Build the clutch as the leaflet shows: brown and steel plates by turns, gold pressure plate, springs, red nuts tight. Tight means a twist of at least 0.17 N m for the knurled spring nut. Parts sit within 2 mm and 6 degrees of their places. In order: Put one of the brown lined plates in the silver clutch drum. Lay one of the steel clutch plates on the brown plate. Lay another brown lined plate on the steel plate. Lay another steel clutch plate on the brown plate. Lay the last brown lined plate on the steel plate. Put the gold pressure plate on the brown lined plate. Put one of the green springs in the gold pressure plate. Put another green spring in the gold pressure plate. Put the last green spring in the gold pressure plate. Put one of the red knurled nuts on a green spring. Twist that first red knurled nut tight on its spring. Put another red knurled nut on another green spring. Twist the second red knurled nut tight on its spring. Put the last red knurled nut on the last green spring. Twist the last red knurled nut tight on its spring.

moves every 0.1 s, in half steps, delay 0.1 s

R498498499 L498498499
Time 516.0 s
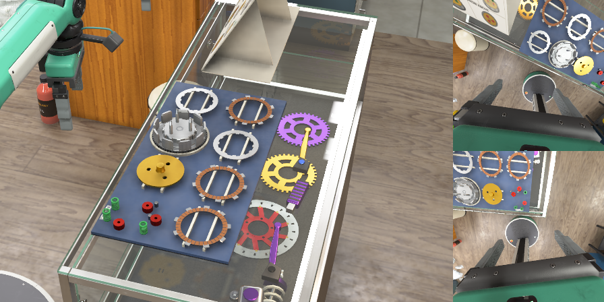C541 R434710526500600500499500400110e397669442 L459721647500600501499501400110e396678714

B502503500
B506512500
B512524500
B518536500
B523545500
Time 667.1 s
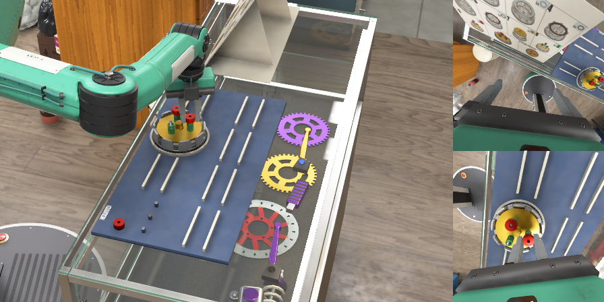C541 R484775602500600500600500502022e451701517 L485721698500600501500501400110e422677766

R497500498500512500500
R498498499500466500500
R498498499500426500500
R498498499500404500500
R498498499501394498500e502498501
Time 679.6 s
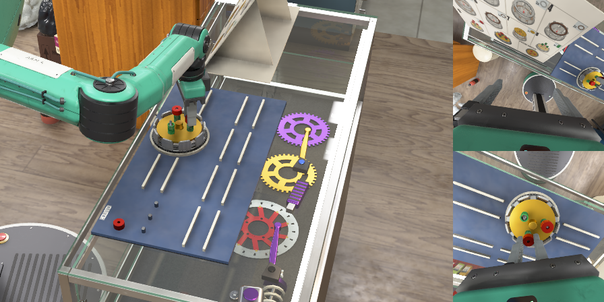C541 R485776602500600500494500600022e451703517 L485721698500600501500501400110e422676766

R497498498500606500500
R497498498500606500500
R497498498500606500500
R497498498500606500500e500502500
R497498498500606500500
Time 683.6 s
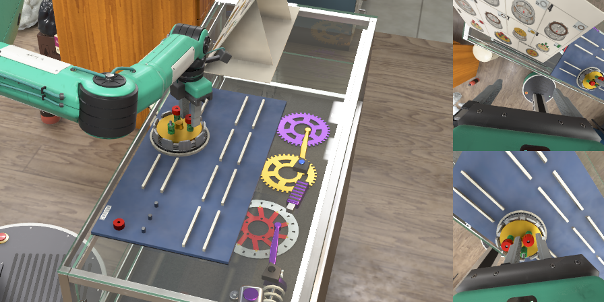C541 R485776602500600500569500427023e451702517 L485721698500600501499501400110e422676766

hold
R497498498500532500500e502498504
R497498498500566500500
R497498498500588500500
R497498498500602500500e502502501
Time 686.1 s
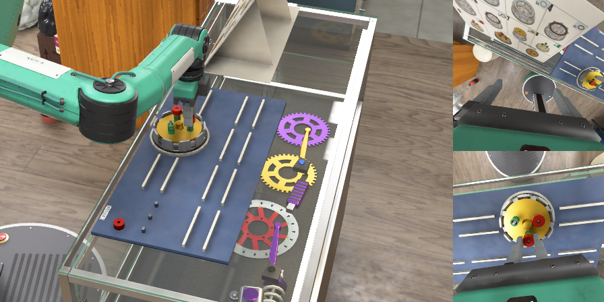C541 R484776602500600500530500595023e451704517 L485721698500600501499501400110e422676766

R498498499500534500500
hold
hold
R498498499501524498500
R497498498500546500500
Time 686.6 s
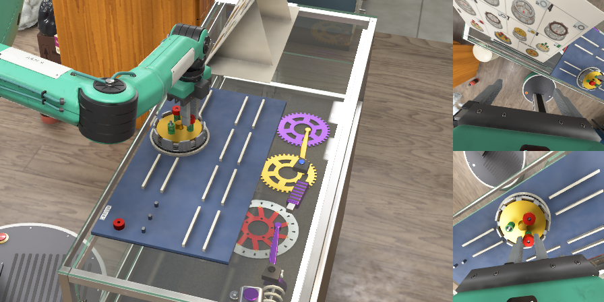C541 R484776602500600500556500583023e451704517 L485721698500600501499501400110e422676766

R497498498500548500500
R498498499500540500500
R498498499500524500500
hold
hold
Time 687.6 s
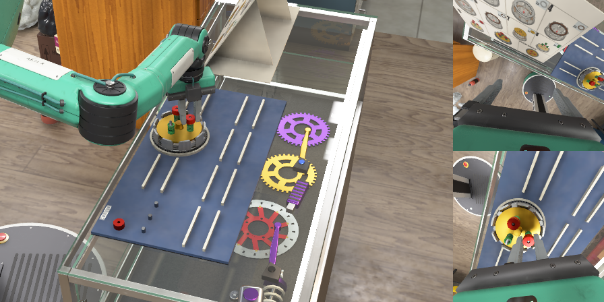C541 R484776602500600500599500515022e450706517 L485721698500600501499501400110e422675766

R498498499502550501517
R498498499500528500500
hold
R498500499500502500500
hold
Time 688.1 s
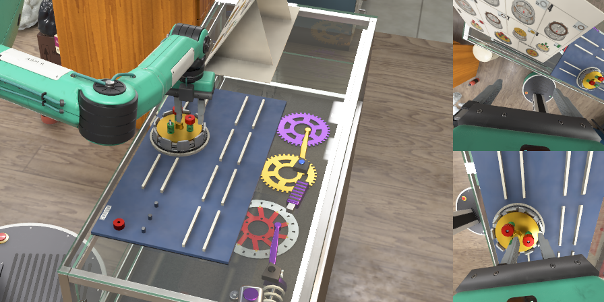C541 R484776602500600500599500484040e450705517 L485721698500600501499501400110e422676766

hold
hold
R497498498501470498500
R497498498501438498500
R497498498500416500500
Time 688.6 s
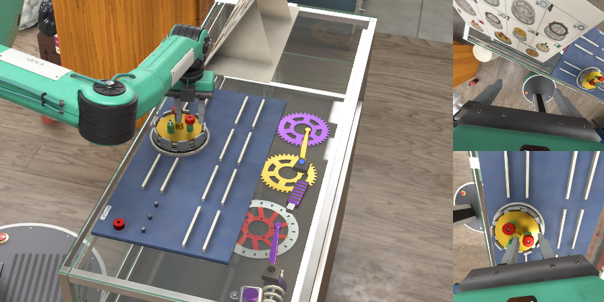C541 R484776602500600500600500506040e450705517 L485721698500600501499501400110e422676766

R498496499500404500500
R498496499500398500500
R498498499500400500500
R498498499498418499500e502494504
R498496499498442499500
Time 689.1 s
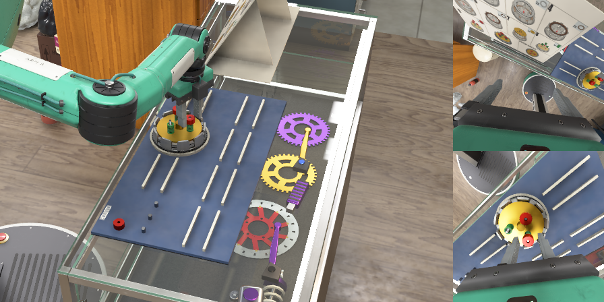C541 R484776602500600500564500577040e450705517 L485721698500600501499501400110e422676766

R498484499500470500500
R497474498500488500490
R495466493501484498500
R491466483501472498500
R484478468500468500500
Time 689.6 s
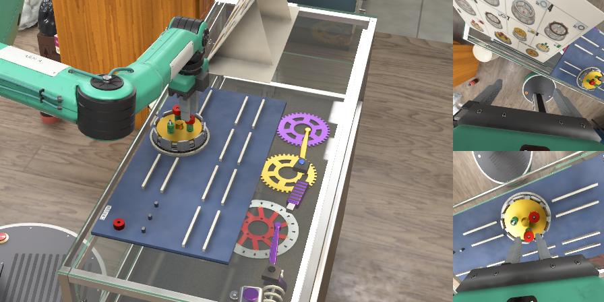C541 R484769601501600500538500592030e449701515 L485721699500600501499501400110e422676766

R475494451500466500500
R467506433500466500500
R458512419500466500500
R455514413500466500500e443500431
R454514410499466502500
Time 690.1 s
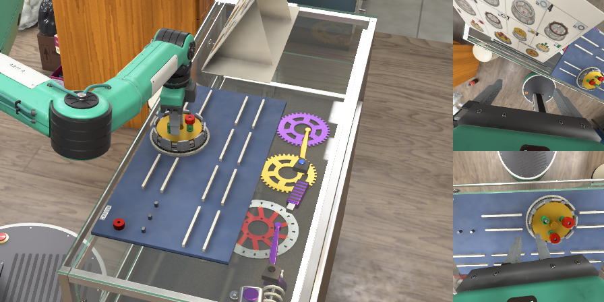C541 R476771585501600500510500599030e441701502 L485721698500600501499501400110e422676766

R454512410499466502500
R452514411500466500500
R452514411500466500500
R453514409499466502500
R454514410497466501500
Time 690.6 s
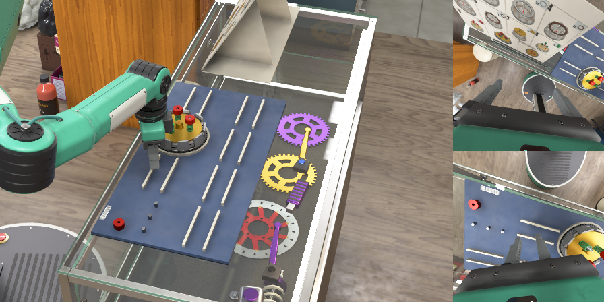C541 R464775561500600501478500598030e421702483 L485721698500600501499501400110e422676766

R454514410498466499500e410500452
R455514413500466500500e407498457
R456512415500466500500e410500465
R461510427499466502500
R469510441499466502500
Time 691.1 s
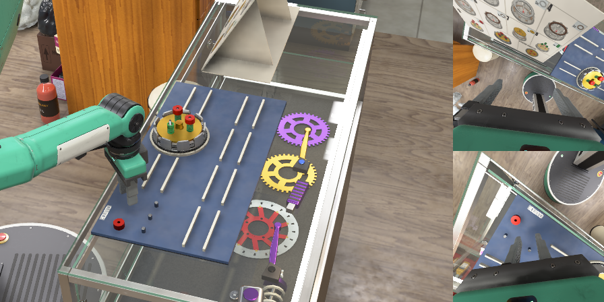C541 R452779535500600500446500584030e391703468 L485721698500600501499501400110e422676766

R479508460500472500500
R486504476498482499500
R493500489498490499500
hold
hold
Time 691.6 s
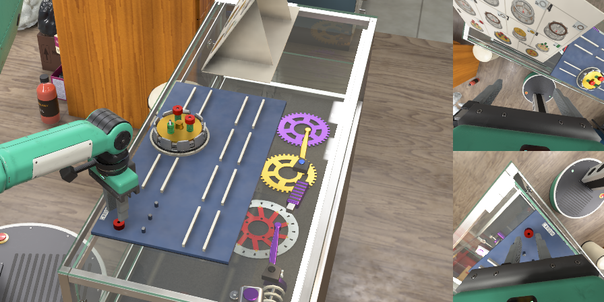C541 R449780529500600500433500574030e383703466 L485721698500600501499501400110e422676766

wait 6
R498498503
hold
hold
hold
R499504502
R499512502
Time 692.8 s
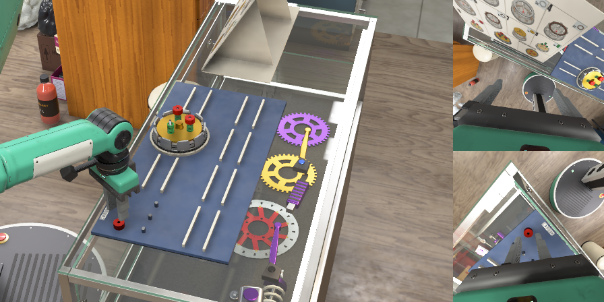C541 R449780529500600500433500575030e384703467 L485721698500600501499501400110e422676766

R499520502
R499524502
R499526502
R497524501
R497518501
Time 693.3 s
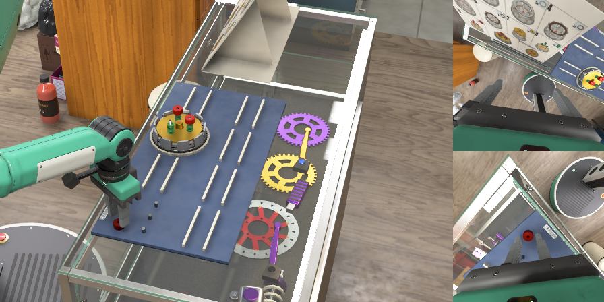C541 R450786530500600500433500575030e386704467 L485721698500600501499501400110e422676766

R497512501500500500500
R497506501
hold
hold
R497500501500500500470
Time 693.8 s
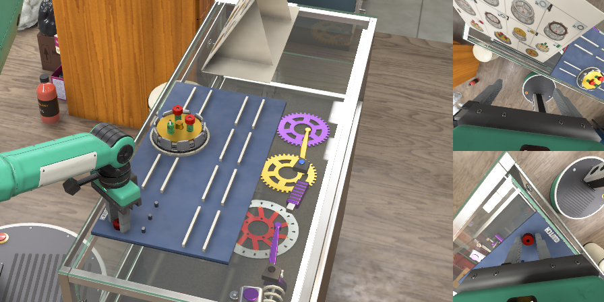C541 R449789529500600500433500575030e387705467 L485721698500600501499501400110e422676766

hold
hold
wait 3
R499492502
R499484502
R499470502
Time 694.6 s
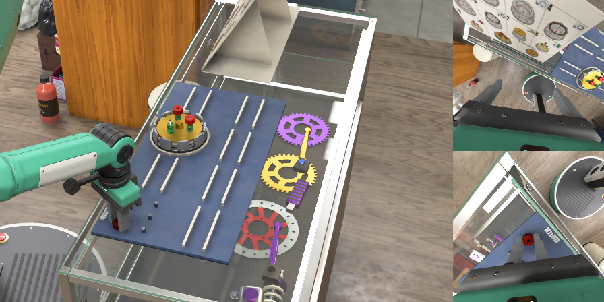C541 R450789530500600500433500575023e386705467 L485721698500600501499501400110e422676766

R501458507500498500500
R505448516500486500500
R508442530500472500500
R513446546500466500500e544484511 Le505500496
R518454558500464500500
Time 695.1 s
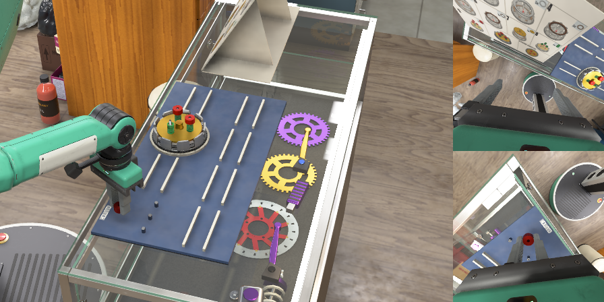C541 R451778533500600500426500567023e387703467 L485721698500600501499501400110e422676766

R523468568500464500500
R526480577500464500500
R524492580500464500500
R524498580500466500500e587494542
R524500580500466500500e585492545
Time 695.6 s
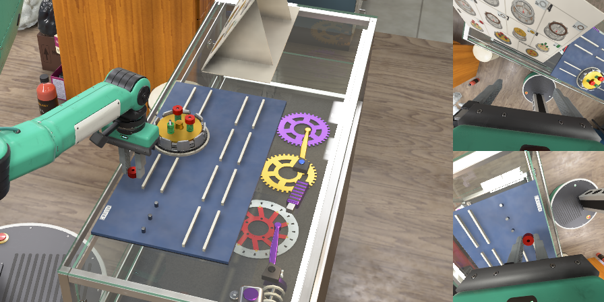C541 R457771551500600500408500539023e407700475 L485721698500600501499501400110e422676766

R525500581501464498500e582492551
R525500581501464498500
R524500580500466500500
R525500578500466500500
R525500578503464499500
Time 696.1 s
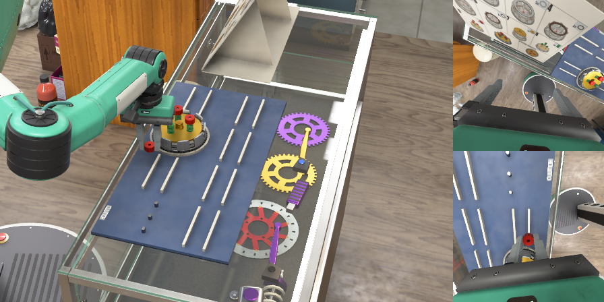C541 R465771575500600499400500504023e432699493 L485721698500600501499501400110e422676766

R525500578503464499500
R522500575500464500500
R519500564500466500500e548496562
R516500553501466498500
R511500538501464498500
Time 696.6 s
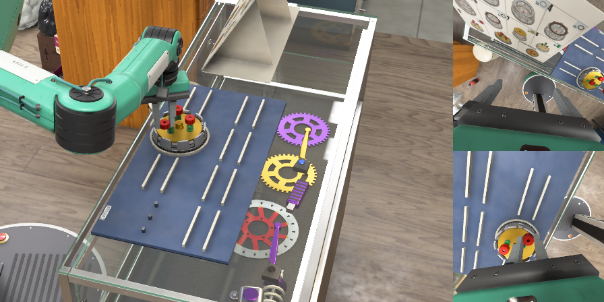C541 R471771595499600500404499471023e445699509 L485721698500600501499501400110e422675766

R507500525500466500500
R502500513500472500500
R500500504501480498500
R498498499501490498500
hold
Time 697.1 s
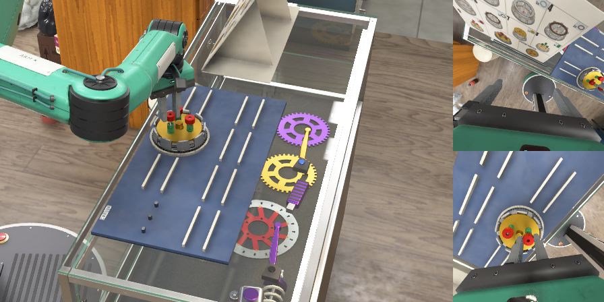C541 R473772600500600500415500447023e448699512 L485721698500600501499501400110e422676766

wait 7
R497500498
hold
hold
hold
R498502499
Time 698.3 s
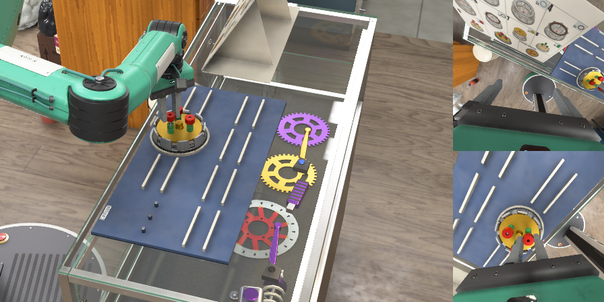C541 R473772600500600500415500447023e448699512 L485721698500600501499501400110e422676766

R498508499
R497512498
R497512498
R497510498
R498506499
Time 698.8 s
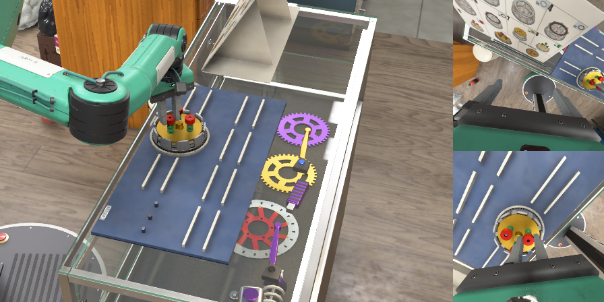C541 R473775600500600500415500447023e448701512 L485721699500600501499501400110e422676766

hold
hold
hold
R499502497500530500500
R499502497500564500500
R499502497500588500500e502504501
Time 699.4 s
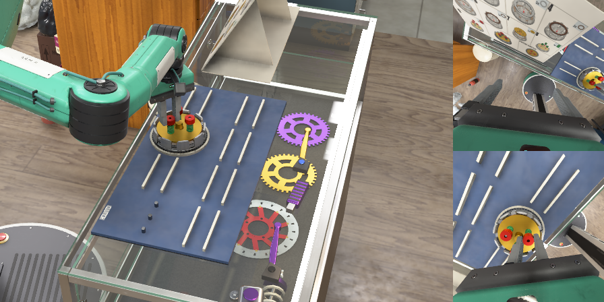C541 R473775600500600500408500461023e448702512 L485721698500600501499501400110e422676766

R499502497500602500500
R499502497502608501500
R499502497502610501500e500508500
R498502496500610500500
R498502496500610500500
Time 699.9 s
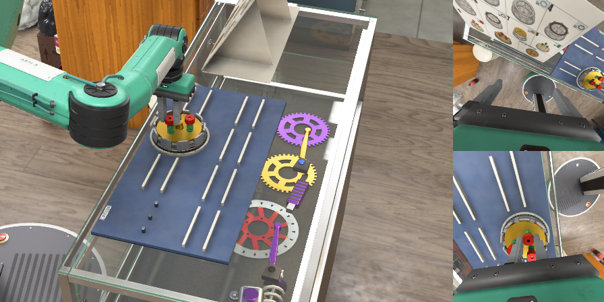C541 R473775600500600500410500543023e448703512 L485721698500600501499501400110e422676766

R498502496502610501500e501506503
R498502496500608500500
R497502498500608500500
R497502498502610501500
R497502498502610501500e501506503
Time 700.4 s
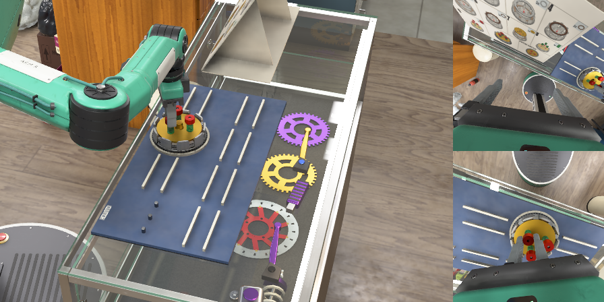C541 R473775600500600500498500600023e447705511 L485721698500600501499501400110e422676766

R497502498502610501500
R497502498502608501500
R497502498502608501500
R497502498502610501500e501508503
R497502498500606500500
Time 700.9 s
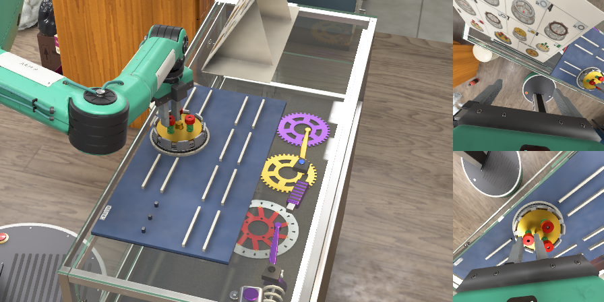C541 R473775599500600500578500563023e447706511 L485721698500600501499501400110e422676766

R497502498500586500500
R497502498502560501510
R497502498500512500500
R498502499500464500500
R497498501500424500500e502494504
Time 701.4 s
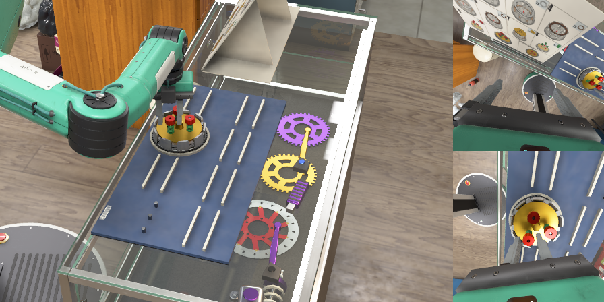C541 R473775599500600500599500511033e447707511 L485721698500600501500501400110e422676766

R497496501501400498500
R497498501501392498500
R498500499500390500500e502492501
R498498499500388500500
R498498499498388499500
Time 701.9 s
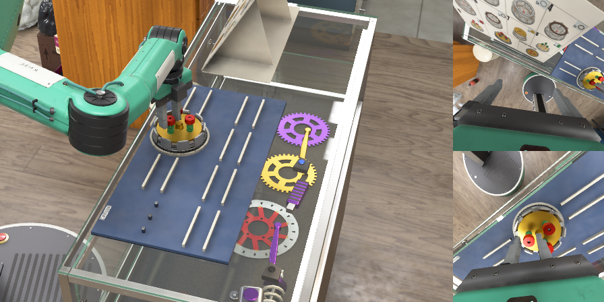C541 R473775599500600500559500581033e447705511 L485721698500600501499501400110e422676766

R497498498498388499500
R498498499500390500500
R498498499500390500500e502492504
R498498499500388500500
R497498501500388500500
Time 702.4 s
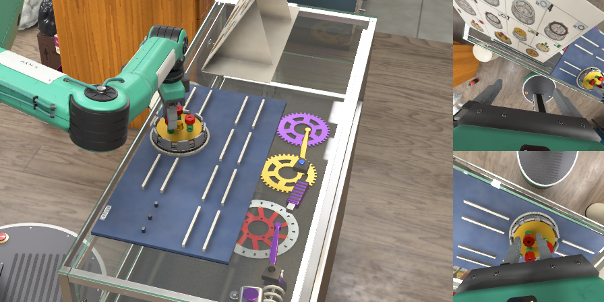C541 R473775599500600499451500587033e448703512 L485721698500600501499501400110e422676766

R496500500500388500500
R497500498500388500500e502492501
R499498497500388500500
R498498499500390500500
R498498499500390500500
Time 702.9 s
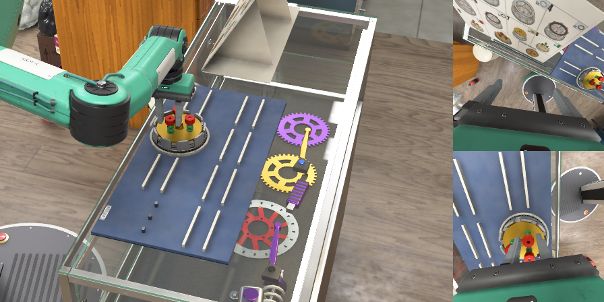C541 R473775599500600499401500511033e448702512 L485721698500600501499501400110e422676766

R498498499500388500500
R498498499500388500500e502494504
R497498498500390500500
R498498499500388500500
R498500499500388500500
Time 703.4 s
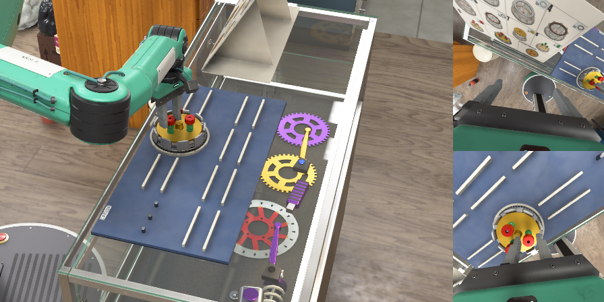C541 R473775599500600500440500420033e448701512 L485721698500600501499501400110e422675766

R498498499500388500500e501494503 Le506500494
R497498498500390500500
R497498498500390500500
R497498498500388500500
R498500499500392500500
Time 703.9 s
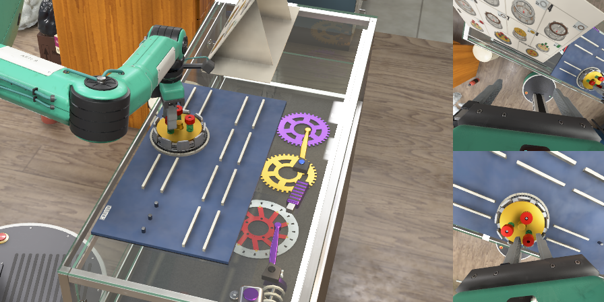C541 R473775599500600500548500412033e448700512 L485721698500600501499501400110e422675766

R498500499500412500500e503494506
R498498499500436500467
R498498499501468498500
R498498499
R498498499498502499500
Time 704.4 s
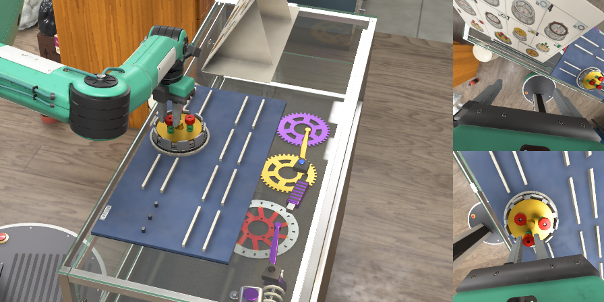C541 R473775599500600501589500454023e448699512 L485721698500600501499501400110e422675766

hold
hold
hold
hold
R498498499500532500500
R498498499500566500500
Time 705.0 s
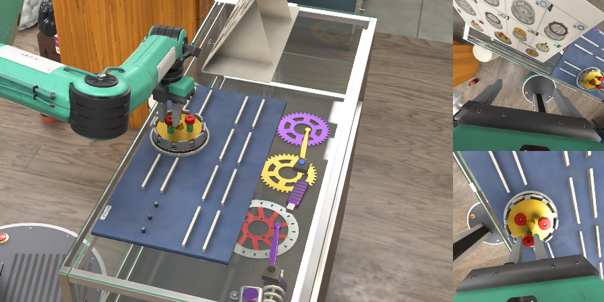C541 R473775599500600500584500445022e448699513 L485721698500600501499501400110e422675766

R498498499501590498500
R498498499501602498500e500504500
R498498499500608500500
R498498499500610500500
R498498499500610500500e499502497
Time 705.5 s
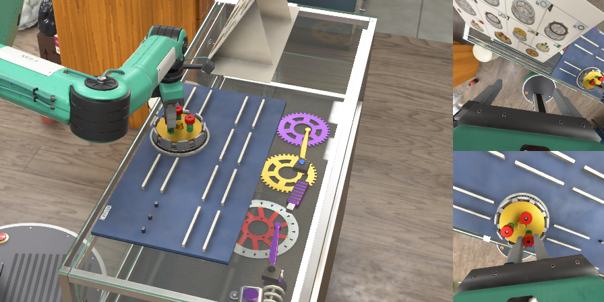C541 R473775600500600500506500400022e448701512 L485721698500600501499501400110e422675766

R498498499500608500500
R498498499501608498500
R498498499501610498500e501506498
R498498499500610500500
R497498498503610499500e500504500
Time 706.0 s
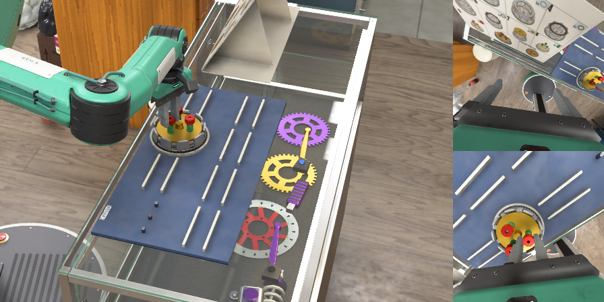C541 R473775600500600499418500443022e448701512 L485721698500600501499501400110e422675766

R497498498501610498500
R497498498500610500500
R497498498500610500500e502502501
R497498498500610500500
R497498498500610500500
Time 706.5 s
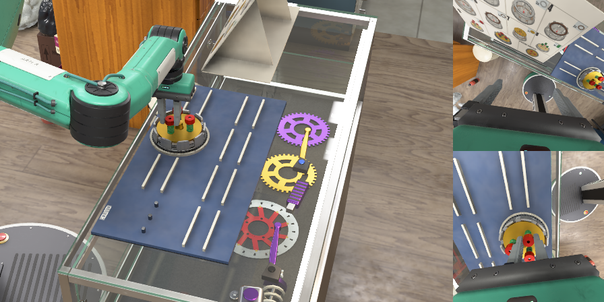C541 R473775600500600500405500531022e448702512 L485721698500600501499501400110e422676766

R497498498500610500500
R497498498502608501500e501504503
R497498498503608499500
R497498498500610500500
R497498498500610500500
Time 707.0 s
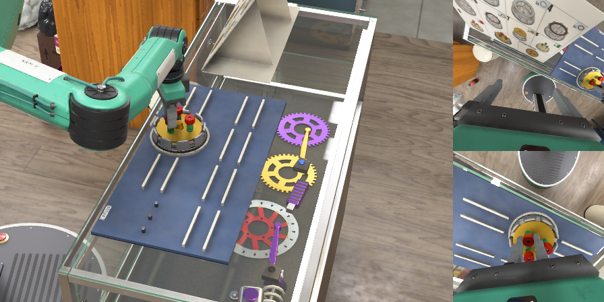C541 R473776600500600500487500599022e447704512 L485721698500600501499501400110e422675766

R497498498500610500500e500508500
R497498498502610501500
R497498498502610501500e501506503
R497498498500610500500
R497498498500610500500
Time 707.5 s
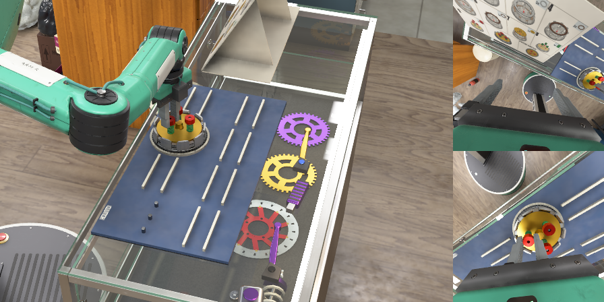C541 R473776599500600500578500562022e447706511 L485721698500600501500501400110e422676766

R497498498502606501500e501506503
R497498498502586501500
R497498498500558500510
R498498499500510500500
R498498499500464500500
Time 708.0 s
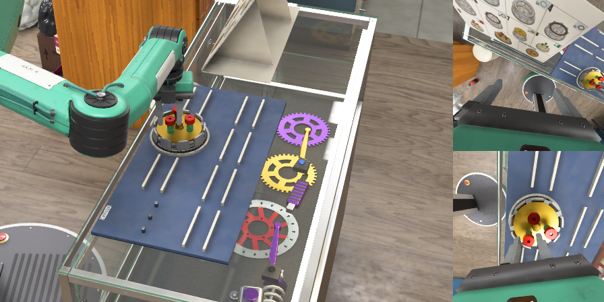C541 R473776599500600500600500506032e447707511 L485721698500600501500501400110e422676766

R498498499500426500500
R498498499500400500500e502490504
R498498499500390500500
R498500499501388498500
R496500500500388500500
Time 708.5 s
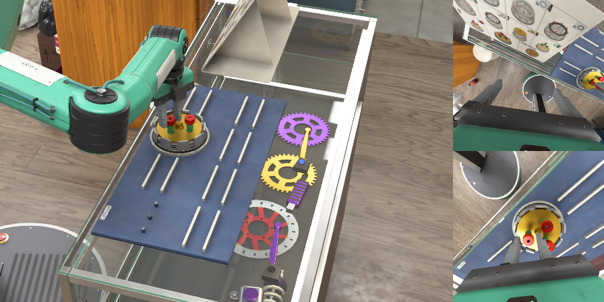C541 R473776599500600500559500581032e447705511 L485721698500600501499501400110e422676766

R497498498500388500500
R498498499500390500500e502490501
R498500499500390500500
R498498499501388498500
R498498499501388498500
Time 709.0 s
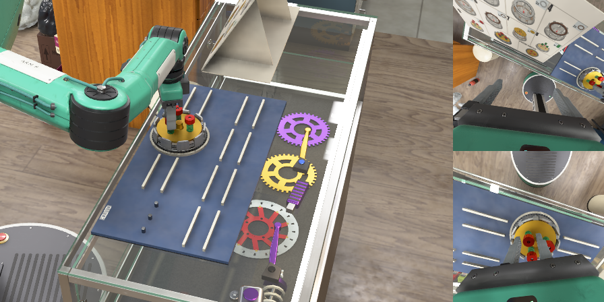C541 R473776599500600500460500592032e447704512 L485721698500600501499501400110e422676766

R498498499500388500500
R498498499498388499500e504488505
R497498498500390500500
R497498498500390500500
R498498499500388500500
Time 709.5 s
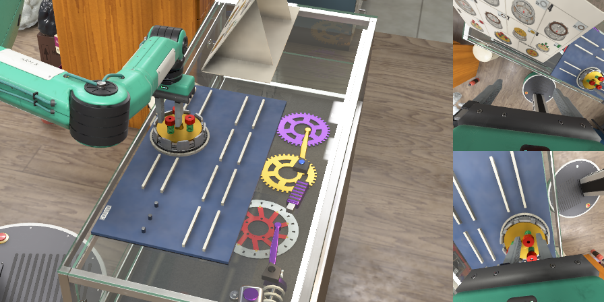C541 R473776599500600500401500513032e448702512 L485721698500600501499501400110e422676766

R498498499500388500500
R498498499500388500500e502494504
R498498499501388498500
R498498499501390498500
R497500498500390500500
